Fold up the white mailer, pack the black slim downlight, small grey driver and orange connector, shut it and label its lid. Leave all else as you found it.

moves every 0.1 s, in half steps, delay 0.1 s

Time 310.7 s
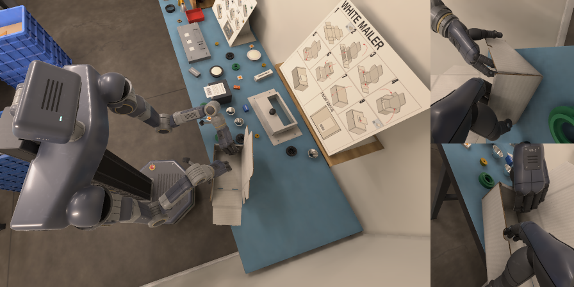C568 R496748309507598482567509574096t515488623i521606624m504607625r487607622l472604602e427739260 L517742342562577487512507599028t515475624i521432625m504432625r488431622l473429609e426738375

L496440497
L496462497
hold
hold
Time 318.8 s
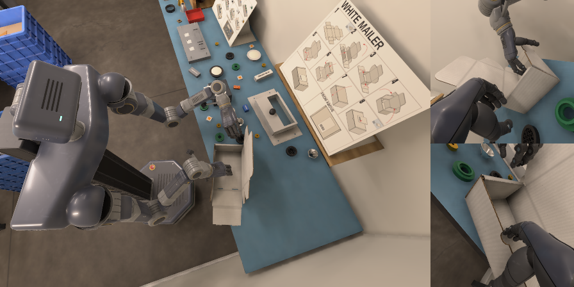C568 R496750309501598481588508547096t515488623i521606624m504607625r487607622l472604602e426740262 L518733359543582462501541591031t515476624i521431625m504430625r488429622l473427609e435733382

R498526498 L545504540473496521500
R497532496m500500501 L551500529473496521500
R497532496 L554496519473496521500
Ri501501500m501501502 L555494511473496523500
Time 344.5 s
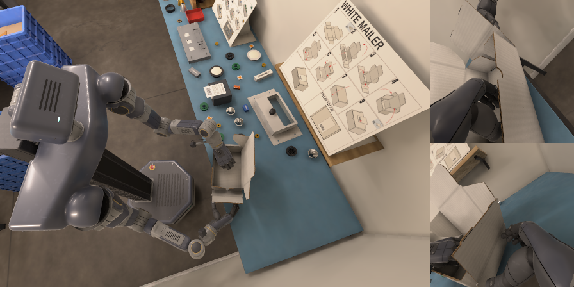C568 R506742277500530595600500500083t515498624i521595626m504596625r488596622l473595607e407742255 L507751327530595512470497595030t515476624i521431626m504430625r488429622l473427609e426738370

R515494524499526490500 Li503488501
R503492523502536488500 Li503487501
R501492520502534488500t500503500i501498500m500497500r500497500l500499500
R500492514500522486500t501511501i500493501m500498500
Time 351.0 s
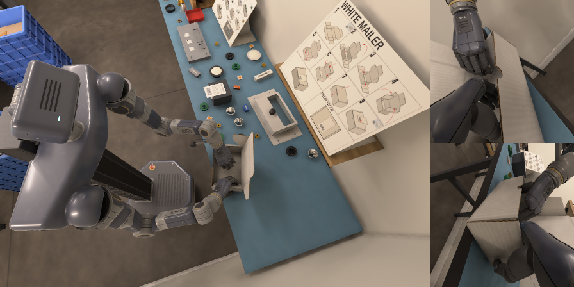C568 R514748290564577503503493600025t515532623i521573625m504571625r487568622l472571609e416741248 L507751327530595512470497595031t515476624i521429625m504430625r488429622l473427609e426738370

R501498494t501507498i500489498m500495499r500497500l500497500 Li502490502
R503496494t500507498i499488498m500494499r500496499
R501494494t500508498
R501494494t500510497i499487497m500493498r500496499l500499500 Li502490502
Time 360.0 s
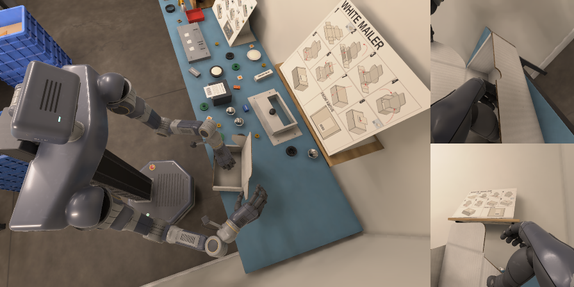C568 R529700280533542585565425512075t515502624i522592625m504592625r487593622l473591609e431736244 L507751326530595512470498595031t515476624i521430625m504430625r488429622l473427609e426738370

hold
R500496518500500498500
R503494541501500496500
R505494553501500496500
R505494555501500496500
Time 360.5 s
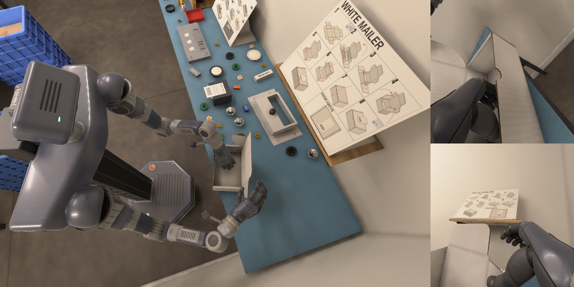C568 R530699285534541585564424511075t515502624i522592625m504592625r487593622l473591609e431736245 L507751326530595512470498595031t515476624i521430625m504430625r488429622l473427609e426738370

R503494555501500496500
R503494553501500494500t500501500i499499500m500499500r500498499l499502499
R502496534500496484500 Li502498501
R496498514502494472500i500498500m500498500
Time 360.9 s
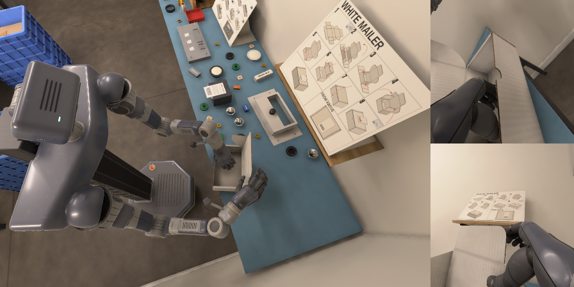C568 R531698297535539585560421512075t515502624i521591625m504592625r487592622l473590609e431736248 L507751326530595512470498595031t515476624i521430625m504430625r488429622l473427609e426738370

R492498501503492464500l499503499
R488498498503490464500t500502500m500498500r500499500l499502499
R486498500501488464500i500499500
R486500500501486464500i500498500m500498500r500498500
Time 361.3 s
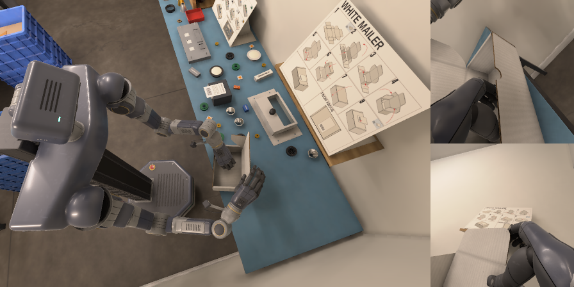C568 R529697297538528588537408514072t515503624i521590625m504590625r487591621l473589609e432737250 L507751326530595512470498595031t515476624i521430625m504430625r488429622l473427609e426738370

R486500500501486464500
R484502502501488464500t499504500i500499500m500498500r500498500l499502499
R484504502499488464500t498509500i500497500r500494500l499498500
R484506502497490461500t498517500i500492500m500497500l500498499
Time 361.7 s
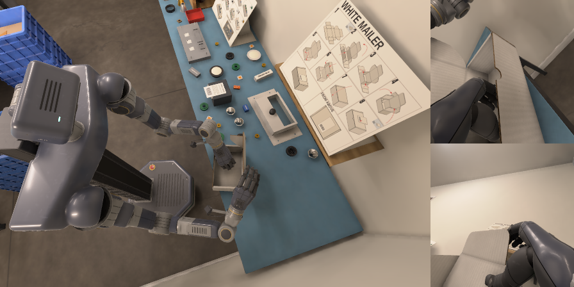C568 R525697297535518592510402515071t519503624i520590625m504588625r487588621l473587610e435735251 L507751326530595512470498595031t515476624i521430625m504430625r488429622l473427609e426738370

R486506502497490461500t497526499i500487501m500495500
R488506502497490461500t497527497i501486500m500494499e528486490
R488508502495492461500t496515498i501491500m500497500
R488512500495494461500t496504499i501493499m500496500r500501500l499502500
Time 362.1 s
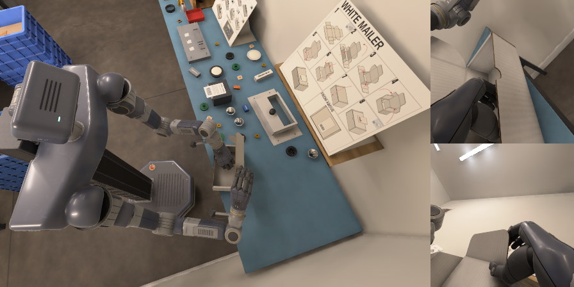C568 R522698297532510594478404518037t521529622i520580625m504582624r487583621l473585609e441732250 L507751326530595512470498595031t515476624i521430626m504430625r488429622l473427609e426739370

R488512502495494461500t495497501i501496500m500498500
R490514501493496463500t495491501i501498500m500498500r500499500l500498500
R490514499488500468500t495484502i501503501m500501501
R490514499483506478500t496487502i501500501m500499501r500495500l500495500
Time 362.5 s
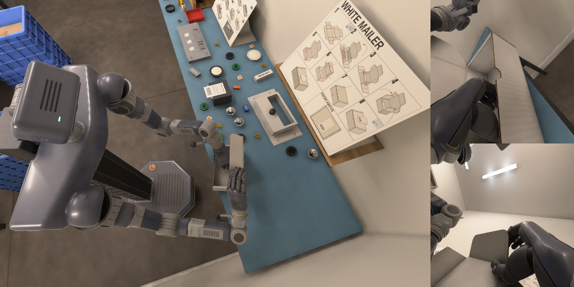C568 R519699297532506595455413520038t519526623i520578625m504580625r487583621l473585609e444730249 L507751326530595512470498595031t515476624i521430626m504430625r488429622l473427609e426739370

R491514495475512489500t495485501i501503500m500501500r500498500l500499500
R491512493470518498500i501500500m500499500r500498500l500499500 Li502499501
R493512493469522504500t494487500i501500500m500501500r500501500l500501500
R493514493467524504500t493488500i501498500
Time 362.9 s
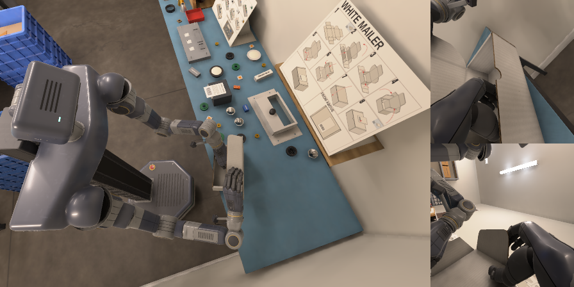C568 R517702296542520589453421540051t518516624i520583626m504580625r487580621l472582609e441732247 L507751326530595512470498595031t515476624i521430626m504430625r488429622l473427609e426739370

R495516495465522503500t493490499
R499516496466518502500t497502500i501499500m500499500r500497500l500497500
R503516496462512499500t500517498i501493499m500496499
R504518499460506499500t503533494i500485499m500492498
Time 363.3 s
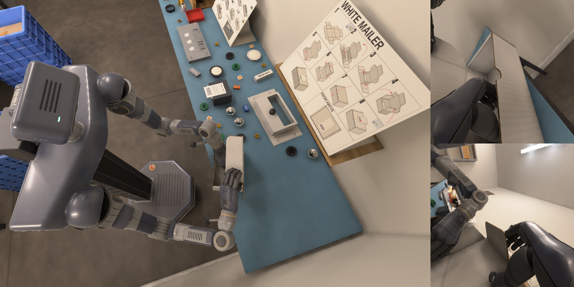C568 R517704294553540575461433563058t513511624i520587625m504580625r487580621l472581609e436734246 L507751326530595512470498595031t515476624i521430626m504430625r488429622l473427609e426739370

R506518501460504497500t504537489i500478498m500490498
R508518499460506495500t500487502i501495501m500504501r500502500l500503500e517484476
R506516497470504496500i501500500m500507501e511488481
Rt499472505i501504500m500509501 Li502499500
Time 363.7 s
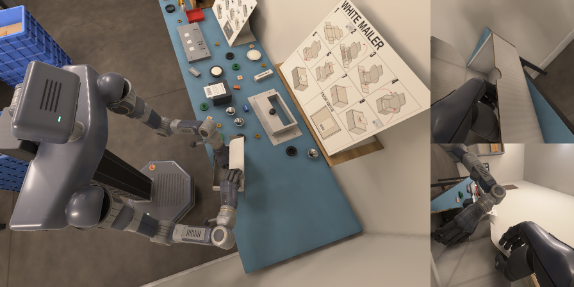C568 R518708293556557560461454580032t516530622i521578626m504577625r487579621l472582609e440731242 L507751326530595512470498595031t515476624i521430626m504430625r488429622l473427609e426739370

R502506502496502501500t500490501m500505501
Rm500501501
Rm500498500
R500500502500500500500 L500500502500500500500
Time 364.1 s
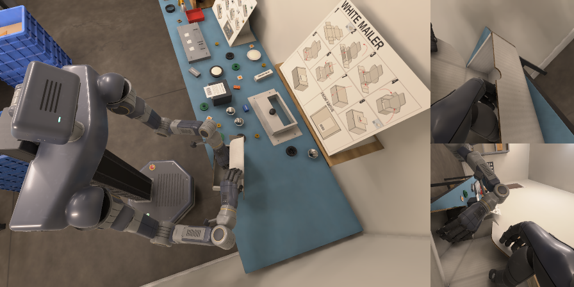C568 R518708293556558559461456581054t515513625i521581625m504583626r487580621l472583609e440730241 L507751326530595512470497595031t515476624i521430625m504430625r488429622l473427609e426739370

hold
hold
hold
Ri501498501
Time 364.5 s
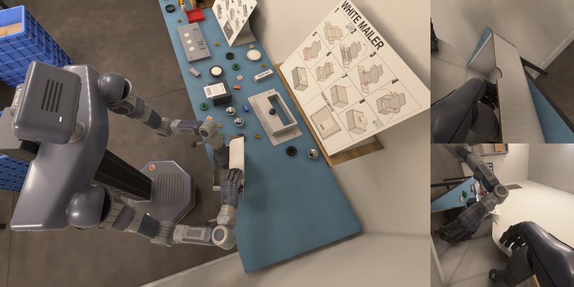C568 R518708293556558559460456580054t515513625i521581625m504581625r487580621l472583609e440731241 L508751326530595511470498595031t515476624i523430625m504430625r488429622l473427609e426739370

hold
R502506500494502499500
R506510501486504498500 Li499499500
R508514501478504497500
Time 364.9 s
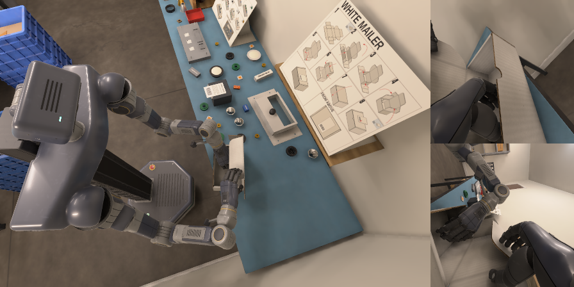C568 R518708293557559558460458582054t515513625i521581626m504581625r487580621l472583609e440730241 L507751326530595512470498595031t515476624i523430625m504430625r488429622l473427609e426739370

R510516501476504497500i501497499
R506512501488504498500i500497499m501498500 Li499499501
R498502500506502503500
R492494499517500506500
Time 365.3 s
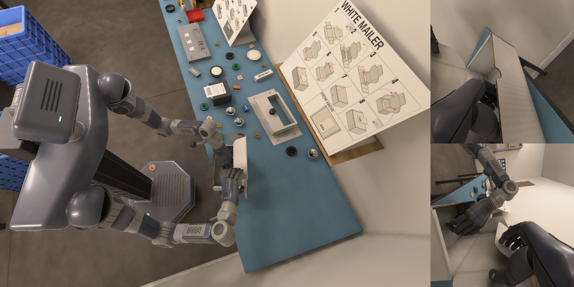C568 R519710293559563551461466586053t515513625i522579625m504582625r487580621l472583609e442729240 L507751326530595512470498595031t515476624i521430626m504430625r488429622l473427609e426739370

R490492499521500507500i500499500m500498500
R491484491517500506500t500508499m500492500r500492500l500494500
R493468473t500504499i500498500m500499500r500494500
R495458459t500506499i500496500m500500499l500495500
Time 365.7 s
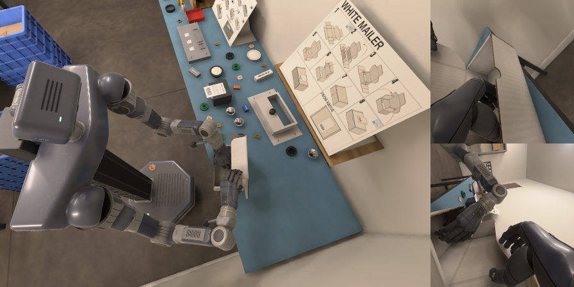C568 R518707291556558560462453580046t515517624i521580625m504576625r487576621l472579609e440731241 L507751326530595511470498595031t515476624i521430626m504430625r488429622l473427609e426739370

R496454455t500506500i500493500m500500499r500497500l500496500
R500470458503502506500t500505500m500498500l500496500 Li501500499
R504500466510506519500t500505499i500495499m500497500r500497500
R512518471512510528500t500506499i500495499m500496500l500498500
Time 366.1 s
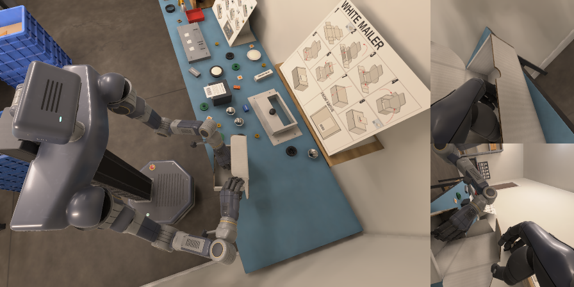C568 R517700282554559560465451580037t515523624i521574625m504576625r487572621l472574609e443727237 L508751326530595512470498595031t515476624i521430625m504430625r488429622l473427609e426739370

R514520472514510530500t500500501i500498500m500498500
R518514470514510528500i500498501m500496501
R527510467514510528500t501511498i500495500m500497500
R536508468514510530500t500499500i500499500m500498500
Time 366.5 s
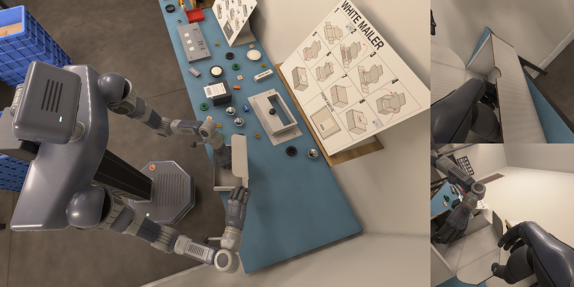C568 R521704275545563563484436575032t515524624i521570625m504572625r487571621l472573609e443727236 L507751326530595512470498595031t515476624i521430625m504430625r488429622l473427609e426739370

R542510469514510530500t499497500
R542522475512512528500
R537540481512512528500 Li500500501
R528558488514510528500
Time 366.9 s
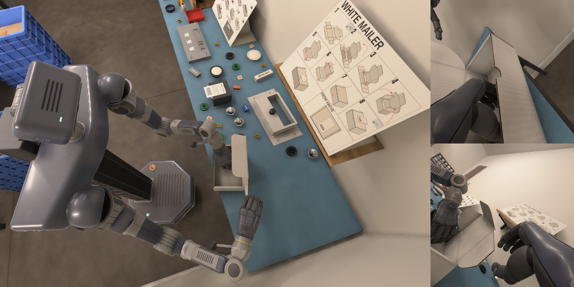C568 R530708269535565567505427568031t515524624i521569625m504570625r487571621l472573609e447724234 L507751326530595512470498595031t515476624i521430625m504430625r488429622l473427609e426739370

R519568492514510528500e494506501
R511572495512510528500
R505572495510510528500
R502554498510508519500
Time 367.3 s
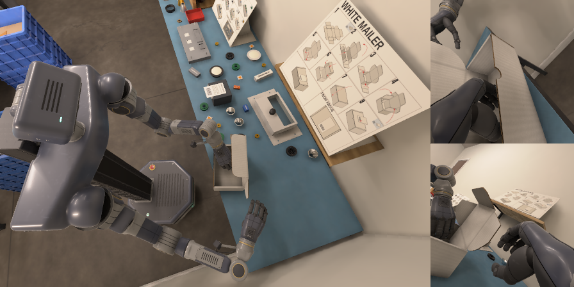C568 R534723267526564572527424559031t515524624i521570625m504570625r487571621l472573609e446725235 L507751326530595512470498595030t515476624i521431626m504430625r488429622l473427609e426739370

R500524500505504509500
hold
hold
Li500499500
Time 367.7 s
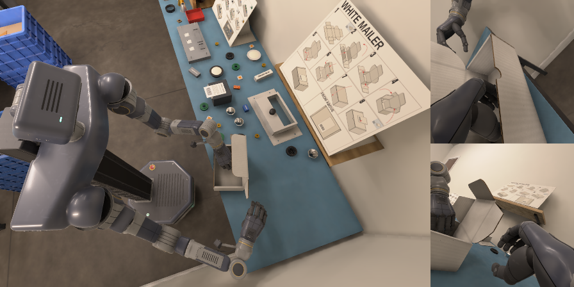C568 R534729267523564574533424555031t515524624i521570625m504570625r487571621l472573609e445726236 L507751326530595512470498595030t515476624i521431626m504430625r488429622l473427609e426739370

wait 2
R498496500
hold
Li500498500
hold
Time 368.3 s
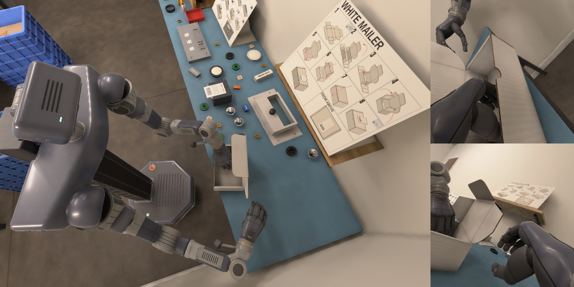C568 R534728267524564573533424556031t515524624i521570625m504570625r487571621l472573609e445726236 L507751326530595512470498595031t515476624i521430625m504430625r488429622l473427609e426739370

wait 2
Li501499500
R500502512 L498506502
R502506533500496500500 L498516502
R504510547500494500500 L498522502
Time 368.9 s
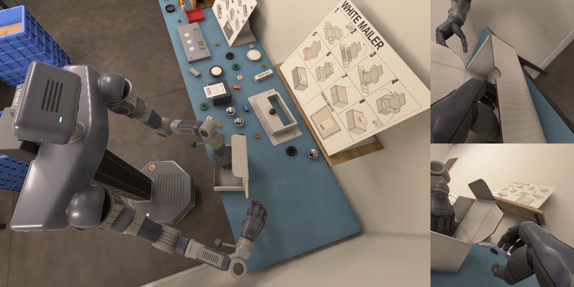C568 R534729270523564574533424556031t515524624i521570625m504570625r487571621l472573609e445726237 L508751326531594511470498595031t515476624i521431624m504430625r488429622l473427609e425739370

R506512549498494500500
R493510537498494500500 Li501498502
R471504518500492500500 Li501497502
R455500508500492500500
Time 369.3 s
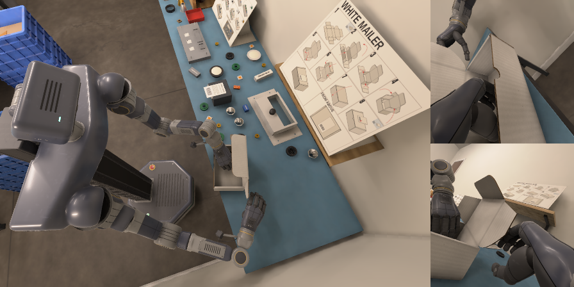C568 R533731277520564574530424558031t515524624i521570625m504570625r487571621l472573609e446726239 L508752326531594510470500595030t515476624i520432624m504430625r488429622l473427609e425739370

R449498507498494500500 Li501496502
R452492514494500499500 Li502495502
R455484522490508499500
R458476529490518499500 Li502494502
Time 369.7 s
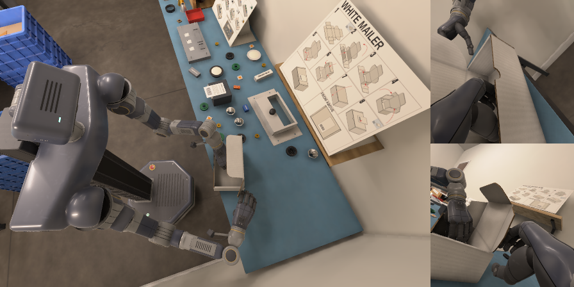C568 R522730279520567571530426561030t515524624i520568625m504570625r487571621l472573609e436733242 L508751326531594510470500595029t515476624i521433625m504430625r488429622l473427609e425739370

R461470535490524497500i501503501 Li502493502
R468470540491528493500
R480476546493532491500i501505501 Li502493502
R490482547497534490500 Li502492502
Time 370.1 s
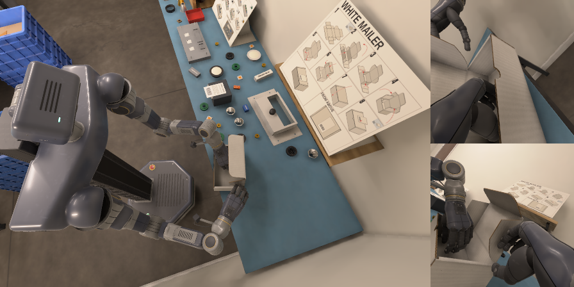C568 R517725285535570562538429559030t515524624i521568625m504570625r487571621l472573609e425739247 L508751326531594510470500595030t515476624i521432625m504430625r488429622l473427609e425739370

R497492542503534490500i501505501
R501498536507534491500
R505502535507534491500 Li501492502
R508504533508534489500
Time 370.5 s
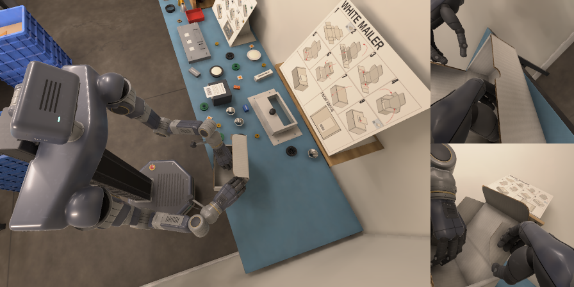C568 R517723294556565551548424544032t515524624i522571626m504570625r487571621l472573609e409743257 L508751326531594510470500595030t515476624i521431625m504430625r488429622l473427609e425739370

R510504530508534489500
Ri500502500m499500500 Li502491502
R501500494498492502500
R499498476493474507500i499502500
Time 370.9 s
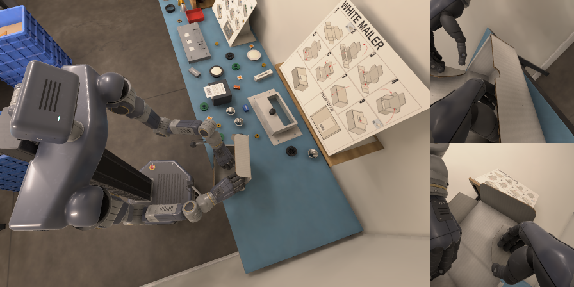C568 R518723297566561544550421535032t515524624i521571626m504570625r487571621l472573609e402743260 L507751326531594510470500595031t515476624i521431626m504430625r488429622l473427609e425739370

R498498469493468509500
R496498471493466509500m501500500
R495498473493466509500i500500501
R493498465493474509500
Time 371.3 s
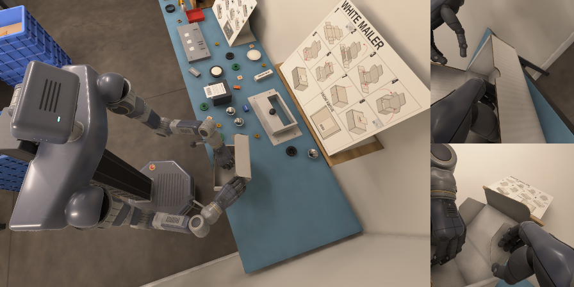C568 R516723291550567555544426551032t515524624i521572626m504570625r487571621l472573609e412742256 L507751326531594510470500595030t515476624i521431626m504430625r488429622l473427609e425739370

R490498450495486505500i500499500
R489500442e505496480 L498512502i502491501
R490500440i500499499 L498494502
R492494440 L503486494504492503500i502491501
